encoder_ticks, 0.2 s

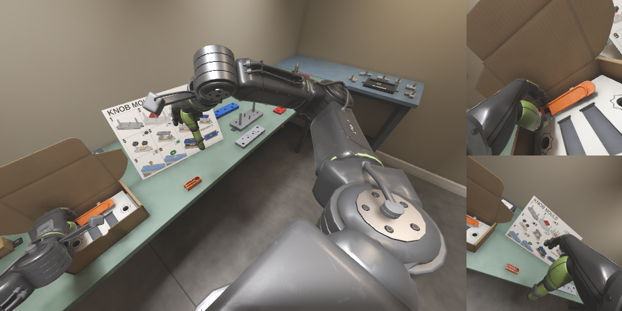R joints 85 56 -61 130 63 -96 65, 443 -198 1129, 9 0 -100, 100 0 9, 96, tips 15 -12 123, 23 106 124, 6 106 125, -10 40 66, -21 39 59. L joints 66 44 -97 105 0 -65 101, 573 183 887, 42 0 -91, -90 -13 -42, 19, tips 15 -30 124, 24 -64 125, 6 -64 125, -10 -40 59, -21 -40 53. Torso joints 454. Base. Head -40 46. Camera 84 -52 1424, 53 -45 -72, -64 -77 0
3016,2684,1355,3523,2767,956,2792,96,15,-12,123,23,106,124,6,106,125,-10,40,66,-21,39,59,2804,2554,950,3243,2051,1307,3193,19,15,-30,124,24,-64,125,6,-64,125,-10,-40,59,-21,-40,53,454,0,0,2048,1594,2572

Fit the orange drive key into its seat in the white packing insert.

3016,2683,1355,3522,2767,956,2792,96,15,-12,123,23,106,124,6,106,125,-10,40,66,-21,39,59,2803,2553,949,3241,2050,1308,3193,22,15,-28,124,23,-67,125,7,-67,125,-10,-41,59,-21,-40,55,454,0,0,2048,1594,2572
